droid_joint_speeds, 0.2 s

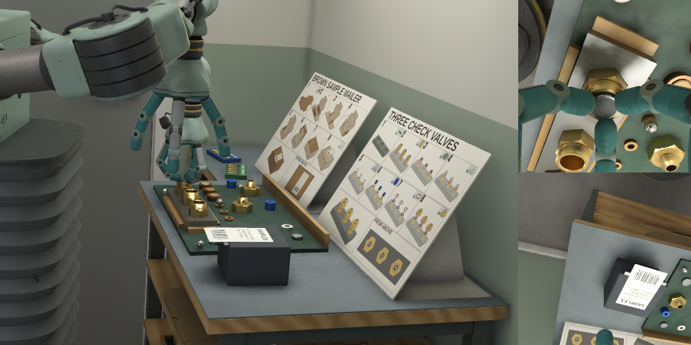R joints 104 35 -80 117 -115 125 131, 403 -135 256, 0 0 -100, 0 100 0, 142, tips 0 -82 147, 71 41 147, -71 41 147. L joints 63 76 -69 118 -132 107 76, 381 406 61, 0 0 -100, 35 94 0, 18, tips 0 17 133, 15 -9 133, -15 -8 133. Torso joints 330. Base. Camera 502 -1452 572, 2 97 -25, 100 0 7

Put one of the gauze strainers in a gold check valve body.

[0.00, 0.00, 0.00, 0.00, 0.00, 0.00, 0.00, 0.00, 0.000, 0.000, 0.000, 0.000, 0.000, 0.000, 0.000, 0.000, 0.000, 0.00, 0.00, 0.00, 0.00, 0.00, 0.00, 0.00, 0.98, 0.000, 0.003, 0.007, 0.005, -0.003, 0.005, -0.008, -0.004, 0.003, 0.000, 0.000, 0.000, 0.00]
